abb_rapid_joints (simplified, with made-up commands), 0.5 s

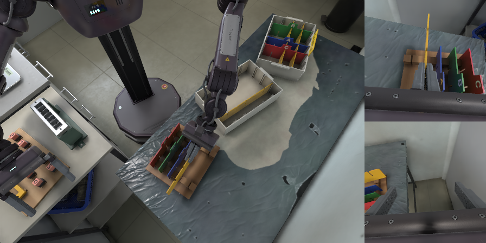R joints 20 53 8 104 -71 -24 -105, 600 -358 289, 75 23 -63, 28 -96 -1, 110. L joints 75 32 -94 73 -31 9 -111, 655 18 131, 35 -65 -68, -88 -47 0, 2. Torso joints 721. Base. Camera 816 -54 825, -39 15 -91, 47 88 -5
T_ROB_R: MoveAbsJ [19.5,52.9,7.6,103.9,-70.9,-24.2,-104.9], v10, fine, tool0;
T_ROB_R: g_MoveTo 110.0;
T_ROB_L: MoveAbsJ [75.4,31.7,-93.9,72.8,-31.1,9.3,-111.0], v10, fine, tool0;
T_ROB_L: g_MoveTo 2.5;
Set_torso [721.2];
Set_base [0.0,0.0,0.0];

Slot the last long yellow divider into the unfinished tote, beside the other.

T_ROB_R: MoveAbsJ [19.6,52.8,7.5,103.9,-70.9,-24.2,-104.9], v10, fine, tool0;
T_ROB_L: MoveAbsJ [81.9,45.9,-92.2,85.4,-39.1,15.9,-113.1], v300, fine, tool0;
T_ROB_L: g_MoveTo 0.5;
